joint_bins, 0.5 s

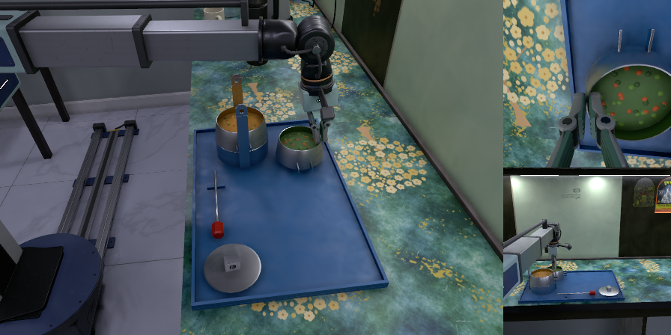R joints 9 90 208 196 2 -82 -99, 934 -133 67, 13 1 -99, -99 -1 -13, 4. Torso joints 614. Camera 726 -807 574, 5 75 -66, 99 -10 -4

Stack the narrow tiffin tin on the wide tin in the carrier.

128 152 127 127 128 104 128 0 128
